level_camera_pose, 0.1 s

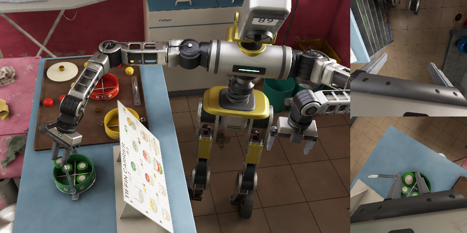R -374 1025 752, -28 87 -40, -82 0 58, 36. L 396 924 741, 0 100 0, 99 0 -11, 110. Base. Camera 1189, 2 73 69, 100 -3 0
R406756438472587460418500558036 L599731435500600500599500489110 B500500500

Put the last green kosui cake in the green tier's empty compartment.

R407769438472587460418500558035
